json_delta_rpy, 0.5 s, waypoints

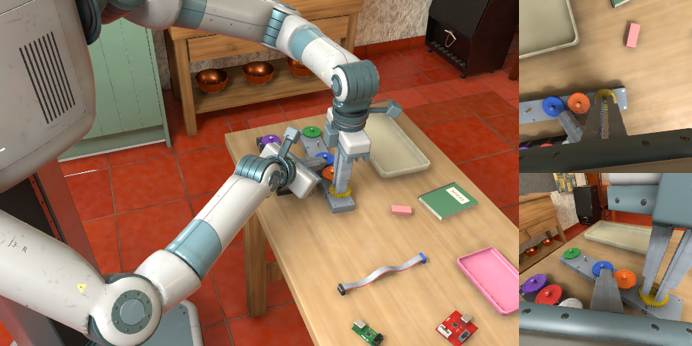R 404 457 37, 12 87 -47, 94 -25 -22, 0. L 475 410 40, 0 1 -100, 67 -74 -1, 9. Camera 712 -318 739, -39 64 -66, 86 51 -1

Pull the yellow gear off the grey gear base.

{"right": {"position": {"x": 0.6, "y": -0.3, "z": -14.5}, "rotation": {"roll": -1.8, "pitch": 0.8, "yaw": -0.1}}, "left": {"position": {"x": 1.3, "y": 0.3, "z": 24.5}, "rotation": {"roll": -0.2, "pitch": -0.3, "yaw": 0.0}, "grip": 0.00}}
